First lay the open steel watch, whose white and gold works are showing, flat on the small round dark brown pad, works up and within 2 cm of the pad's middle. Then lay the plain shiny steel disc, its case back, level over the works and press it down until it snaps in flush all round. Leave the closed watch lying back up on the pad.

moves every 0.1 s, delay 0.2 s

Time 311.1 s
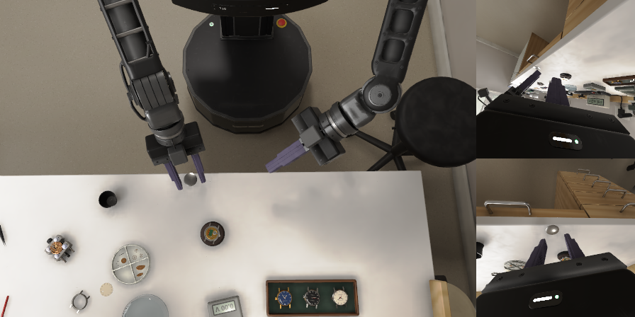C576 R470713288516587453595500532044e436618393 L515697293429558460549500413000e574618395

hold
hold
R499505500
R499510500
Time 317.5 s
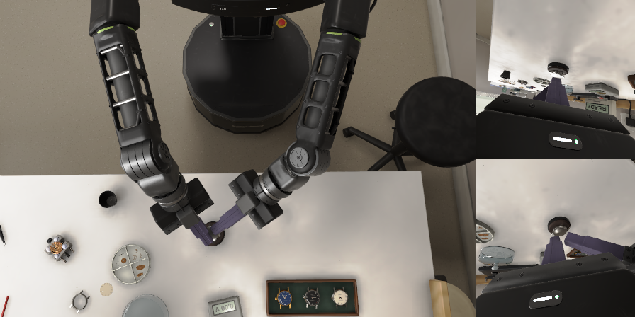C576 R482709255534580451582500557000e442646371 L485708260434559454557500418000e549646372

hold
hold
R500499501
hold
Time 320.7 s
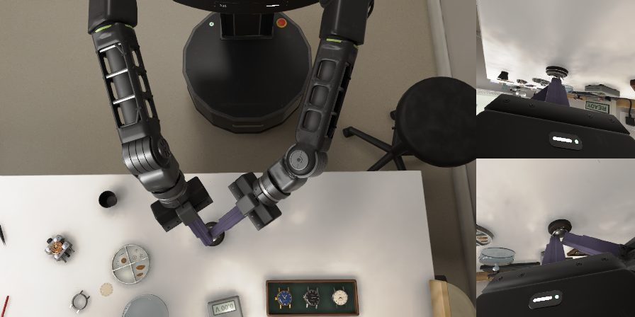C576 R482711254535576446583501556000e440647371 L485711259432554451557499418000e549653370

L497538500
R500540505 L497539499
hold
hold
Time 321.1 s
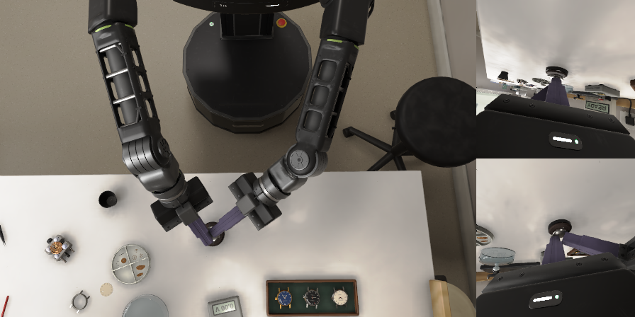C576 R482711254535576445583502556000e440647371 L485711259431554451557498418000e550653370

hold
R501533505 L498531500
R501524504 L499523501e491497502
R501515504 L500513502
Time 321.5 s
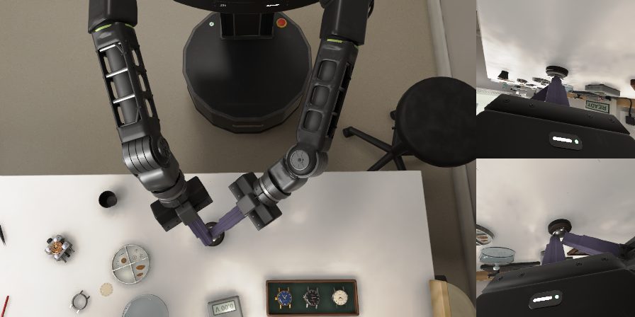C576 R482711254535576445583501556000e440647371 L484711259431554451557499418000e550653369

R501506503 L501504502
R501500503 L501497503
R501495503501501501500 L503491504
R502492503498506500500 L510484509
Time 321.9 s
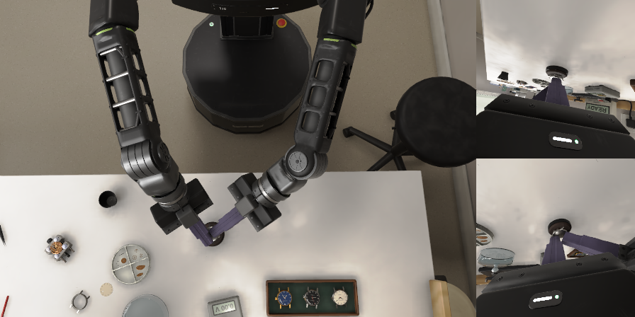C576 R482711254535579450582500557000e441647371 L485711259433557453557500418000e548650371

R503491504494511498540 L519482515
R504495505493514497540 L529482518
R503499505493515497540 L535483519500500500540
R505501505493514497540 L537484519501500500540
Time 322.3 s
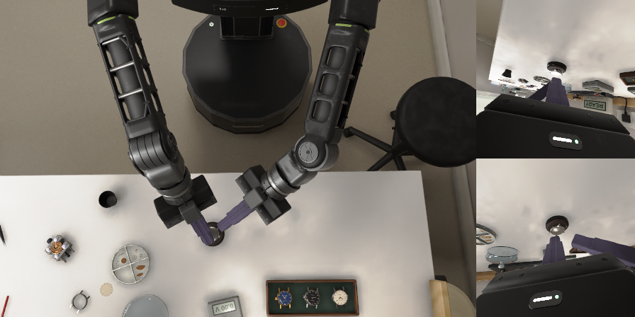C576 R482708255530576442588501547000e441640374 L491705263434558453558499418000e552641374

R504501505493513497540 L535485519501501500540
R502500503496508498540 L530487516500501500540
R500500501499503499540 L526489513500500500540
R499501501500501500540 L519492510501500500534
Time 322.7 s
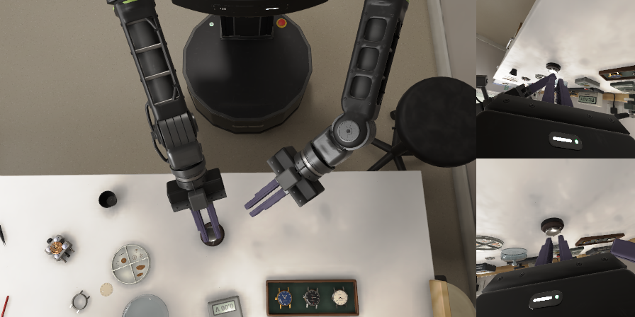C576 R484709257520568430596500528020e448629379 L506697271434558453558500418012e563630382

R500501501500500501538 L514494508
R500500501 L508497505
hold
hold
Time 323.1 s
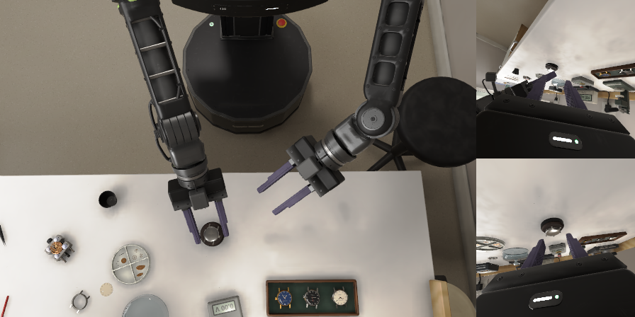C576 R484709256519568429596500527056e450628380 L514694275434558453558500418048e568625386

hold
hold
hold
hold
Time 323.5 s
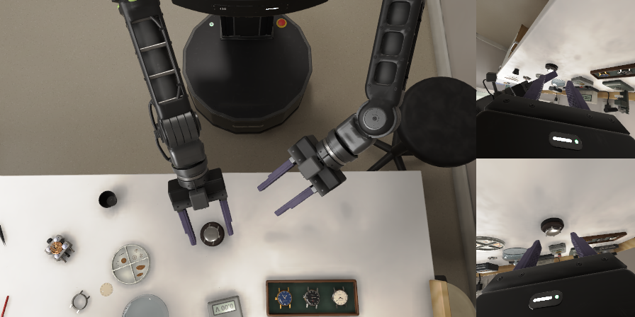C576 R484709256519568430596500527072e450628380 L514694275433558453558500418050e568625386

R500501502 L499500501
hold
hold
hold
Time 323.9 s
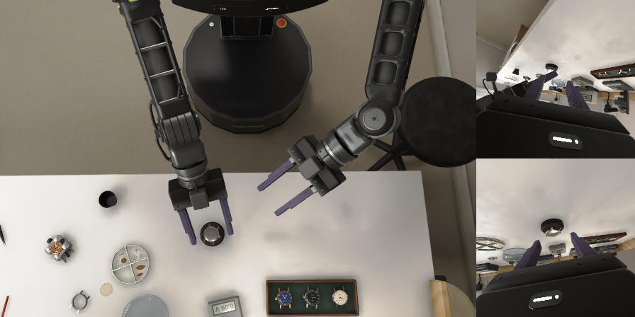C576 R484709257519568430596500527072e450628380 L514694275433558453557500418050e568625386

R500506500
R500513499
R499514500
R499512501
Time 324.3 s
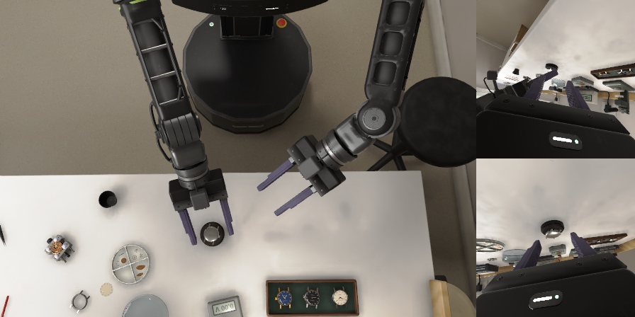C576 R484711256519568430596500527072e450629379 L514694275433558453557500418050e568625386

R500509501
R500506501
R500503501
hold
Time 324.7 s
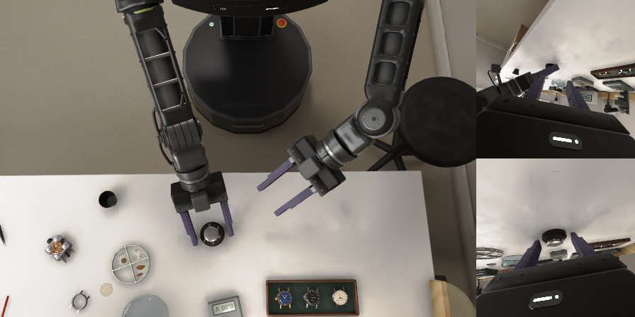C576 R484716256519568430596500527072e451631378 L514694275433558453557500418050e568625386

hold
R500500501500500500477
hold
hold
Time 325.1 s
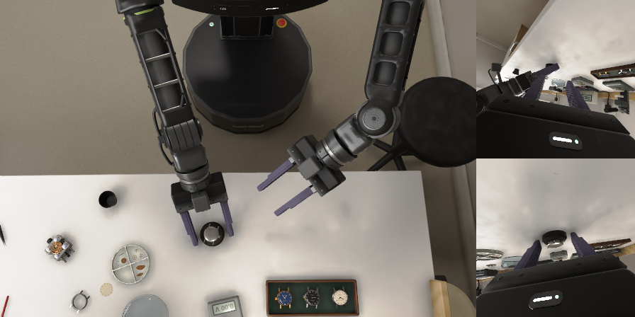C576 R484717256519568430596500527071e451632377 L514694275433558453557500418050e568625386

hold
hold
R498500501500500500500
hold
